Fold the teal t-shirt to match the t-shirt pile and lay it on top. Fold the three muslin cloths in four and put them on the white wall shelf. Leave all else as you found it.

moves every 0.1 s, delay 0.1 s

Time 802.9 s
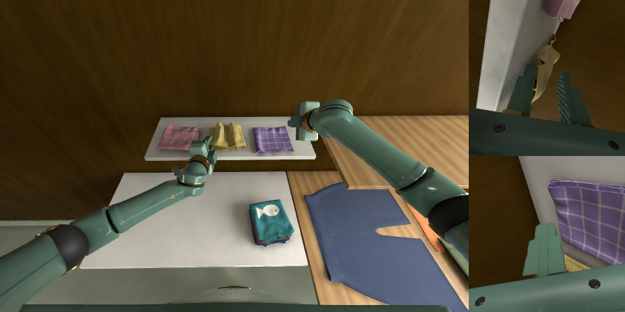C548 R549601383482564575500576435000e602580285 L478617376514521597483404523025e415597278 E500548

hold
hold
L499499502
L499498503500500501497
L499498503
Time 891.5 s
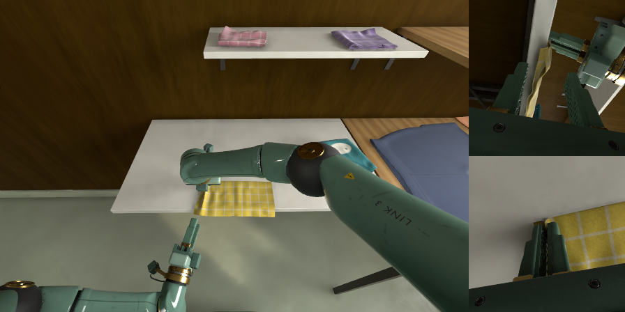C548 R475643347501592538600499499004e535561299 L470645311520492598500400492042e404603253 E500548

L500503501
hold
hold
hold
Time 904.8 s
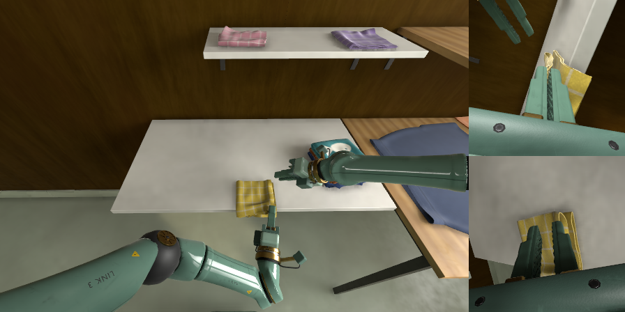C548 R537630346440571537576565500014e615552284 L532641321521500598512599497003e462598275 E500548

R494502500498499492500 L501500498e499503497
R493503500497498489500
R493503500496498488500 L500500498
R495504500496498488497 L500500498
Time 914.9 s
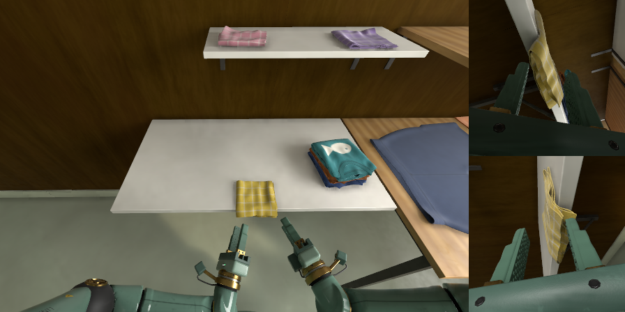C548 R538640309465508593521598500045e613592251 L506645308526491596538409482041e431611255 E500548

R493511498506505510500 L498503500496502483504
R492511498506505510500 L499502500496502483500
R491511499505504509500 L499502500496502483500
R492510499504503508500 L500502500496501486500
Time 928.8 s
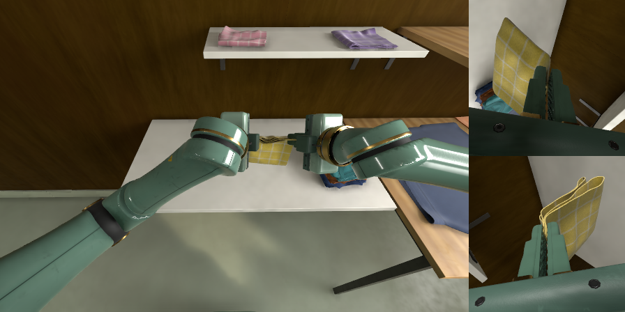C548 R536578337474559576500579439004e620555277 L508578337526560576500421562005e437590288 E500548

R500487499e498490497 L500486499e502488495
R500483499e498487496 L500483499e501484494
R500480499e498483495 L500480499e500480494
R500476499e498480495 L500477499e501478494
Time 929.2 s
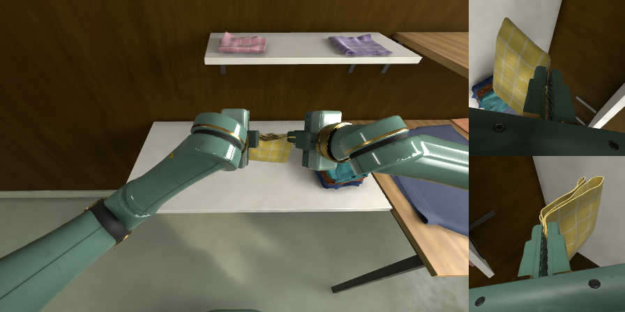C548 R536577339474559576500579439004e619556279 L508577340526560576500421562005e438590288 E500548

R499473499e498478496 L500473499e503476495
R500471500e498477497 L500471499e503475496
R500475500e499477496 L500474499e501475496
R500477500e499478496 L500477499e499476496
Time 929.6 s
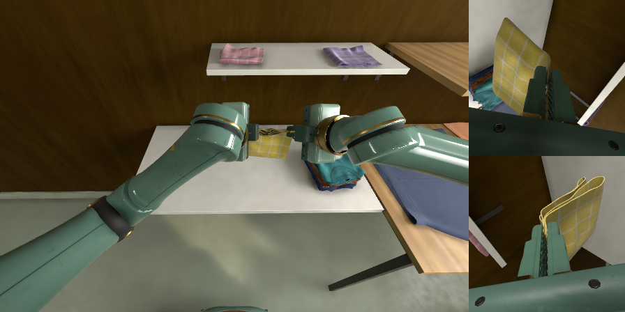C548 R536576343474559576500579439004e618556280 L508576343526560576500421562005e439589290 E500548

R499477499e499479496 L499478500e499477496
R500476499e499479496 L499477500e499477496
R500479500e499479496 L500479499e499477496
R500479500e499479496 L500478499e499477496
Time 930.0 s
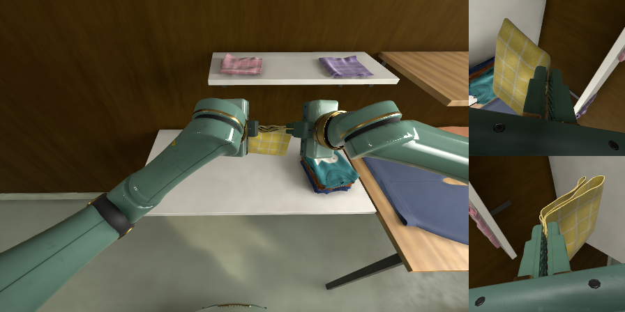C548 R536576345474559576500579439004e618557281 L508576345526560576500421562005e439589291 E500548

R500478499e499479496 L500477500e500477497
R500477499e499479496 L500477500e500477497
R500477500e499478497 L500477500e499477497
R500478500e499479497 L500478499e499477497
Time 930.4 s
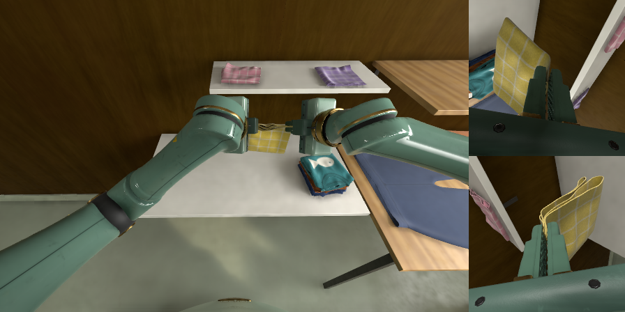C548 R536576348474559576500579439004e617557282 L508576348526560576500421562005e439588292 E500548

R500479500e499480497 L499480499e499478497
R500478499e499479497 L500479500e500478497
R500478500e499478497 L500478500e500477497
R500478500e499478498 L500477499e500476497
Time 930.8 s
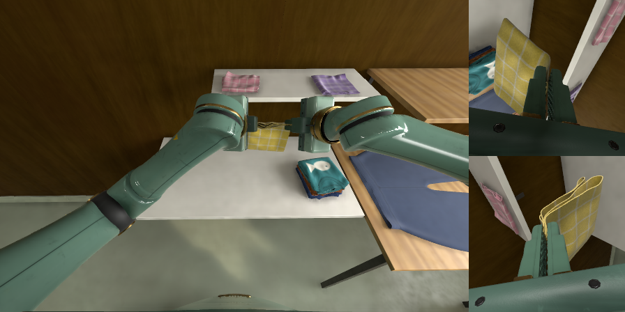C548 R536576349474559576500579439004e617558283 L508576350526560576500421562005e439588292 E500548

R500477500e499478498 L499478499e499477498
R499477499e499479498 L500477500e500477498
R499478499e499479498 L500477500e501477498
R500476499e499478498 L500476500e501477498
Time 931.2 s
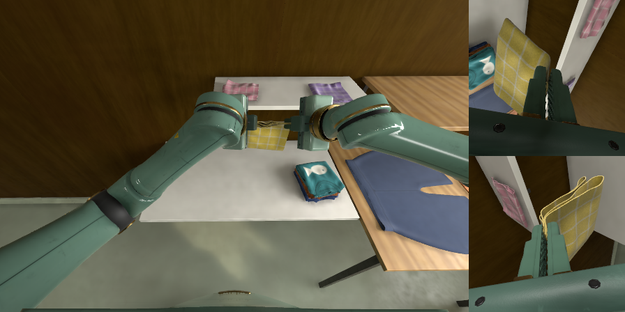C548 R536577351474559576500579439004e616558283 L508577351526560576500421562005e439588293 E500548

R500477499e500479498 L500478499e500478498
R500477500e499479499 L500477499e501478498
R500478500e499479499 L500478500e501478498
R500478500e499479499 L500478500e501478498
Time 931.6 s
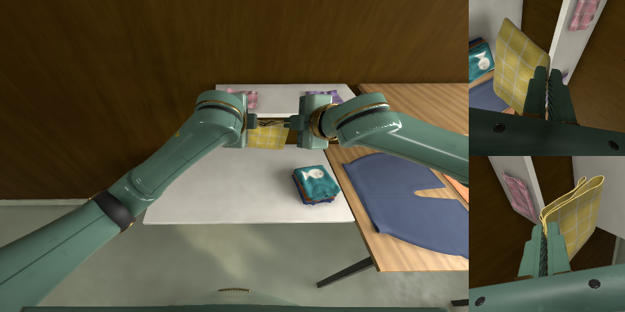C548 R536576352474559576500579439004e616559284 L508576352526560576500421562005e439588293 E500548

R500479500e499480498 L500479500e500478498
R500479500e499480499 L499479499e501479498
R500479499e500481499 L499480499e501480498
R500481499e500482498 L500482499e501481497
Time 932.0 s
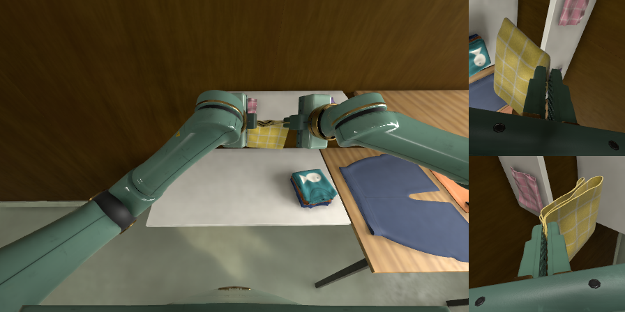C548 R536577353474559576500579439004e616560284 L508577353526560576500421562005e439588293 E500548

R500486499e499485498 L500486500e500483497
R500491500e499491499 L500490500e500489497
L500495500
R500498500
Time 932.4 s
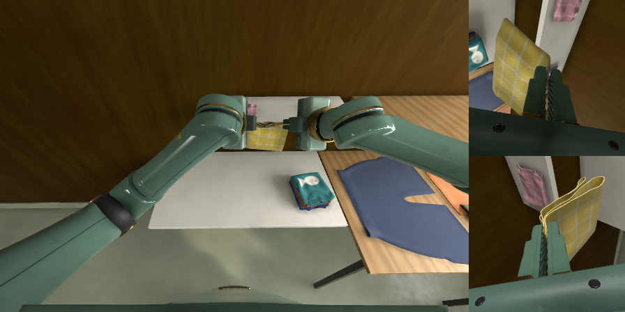C548 R536579353474559576500579439004e616562284 L508579353526560576500421562005e439589292 E500548

hold
hold
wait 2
B502498500
B506496500
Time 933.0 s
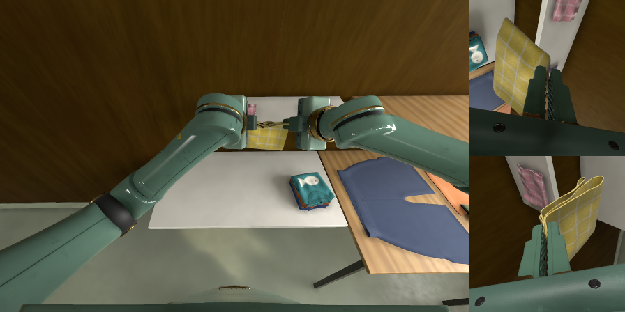C548 R536579353474559576500579439004e616561284 L508578353526560576500421562005e439589292 E500548

B510493500
B514490500
B517487500
B521485500
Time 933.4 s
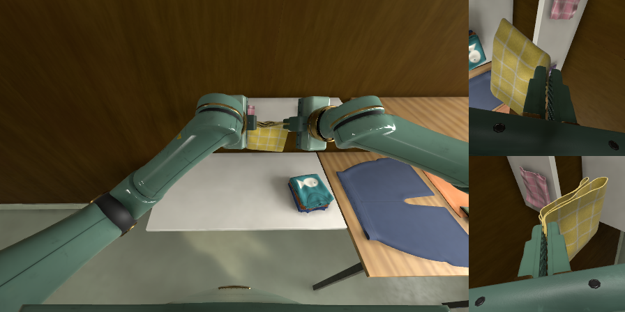C548 R536578353474559576500579439004e617561285 L508578353526560576500421562005e440589293 E500548

B523483500
B526482501
B528480501
B529479500
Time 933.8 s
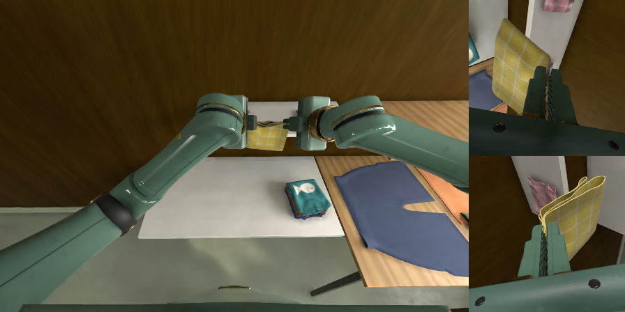C548 R536578353474559576500579439004e617561285 L508578353526560576500421562005e440589294 E500548

B529479500
R500499499 B530479500
B529479500
L499499499 B528479500
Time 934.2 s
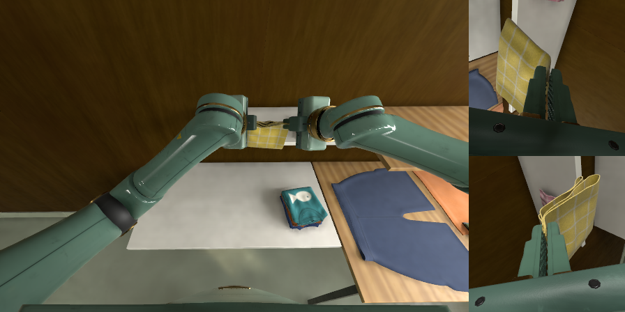C548 R536578353474559576500579439004e617561285 L508578353526560576500421562005e440589294 E500548

B526481501
B525483501
B522485500
B518487500
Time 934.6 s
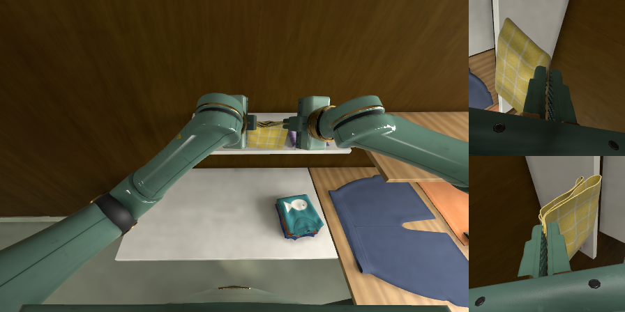C548 R536578353474559576500579439004e616561284 L508578353526560576500421562005e439589293 E500548

B514489500
B511492500
B507495500
hold
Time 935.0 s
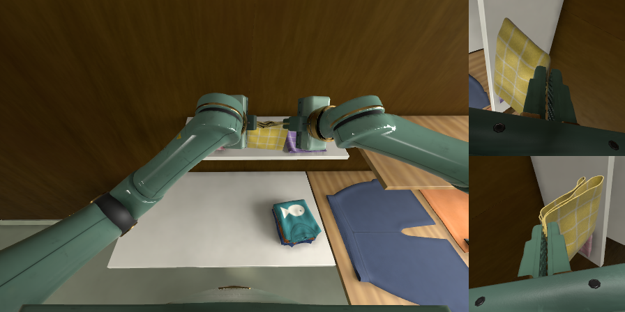C548 R536578353474559576500579439004e615561284 L508578353526560576500421562005e439589292 E500548

hold
hold
hold
hold
